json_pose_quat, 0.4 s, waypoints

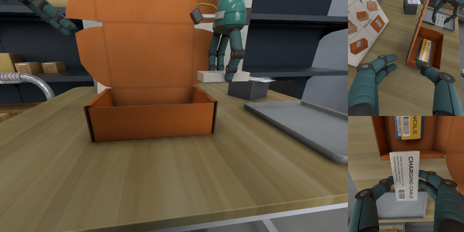R 559 -167 129, 1 0 -100, 100 5 1, 45, tips 0 -31 145, 12 31 146, -12 31 147. L 648 206 236, 20 -70 -68, -94 -33 5, 40, tips 0 29 146, 12 -28 146, -12 -28 146. Base. Head -6 22. Camera 182 -10 177, 92 -10 -37, -10 -99 0
{"right": {"position": [0.559, -0.167, 0.129], "rotation": [0.003, 0.691, 0.723, 0.001], "gripper": 0.045, "thumb": [0.000, -0.031, 0.145], "index": [0.012, 0.031, 0.146], "middle": [-0.012, 0.031, 0.147]}, "left": {"position": [0.648, 0.206, 0.236], "rotation": [0.251, 0.753, -0.524, 0.308], "gripper": 0.040, "thumb": [0.000, 0.029, 0.146], "index": [0.012, -0.028, 0.146], "middle": [-0.012, -0.028, 0.146]}, "base": [0.000, 0.000, 0.000], "head": [-0.104, 0.383]}

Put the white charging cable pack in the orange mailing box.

{"right": {"position": [0.568, 0.000, 0.124], "rotation": [0.004, 0.690, 0.723, 0.003], "gripper": 0.030, "thumb": [0.000, -0.022, 0.143], "index": [0.012, 0.025, 0.145], "middle": [-0.012, 0.024, 0.145]}, "left": {"index": [0.012, -0.029, 0.146], "middle": [-0.012, -0.029, 0.146]}}
